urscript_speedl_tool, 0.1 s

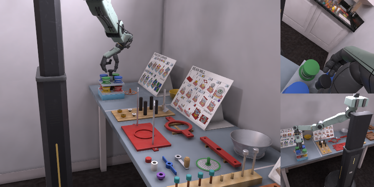R -205 401 1889, 0 100 0, -97 0 -26, 43, tips 19 25 149, 31 87 150, 8 88 150, -13 49 80. Base. Camera 600, 1 29 96, 100 -2 0

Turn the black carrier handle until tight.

speedl(in_tool([0.005, 0.000, 0.002, -0.01, 0.00, -0.04]), a=5)
rq_move(159)
set_thumb([0.000, 0.000, 0.000])
set_index([0.000, 0.000, 0.000])
set_middle([0.000, 0.000, 0.000])
set_ring([0.000, 0.000, 0.000])
set_base([0.000, 0.000, 0.00])
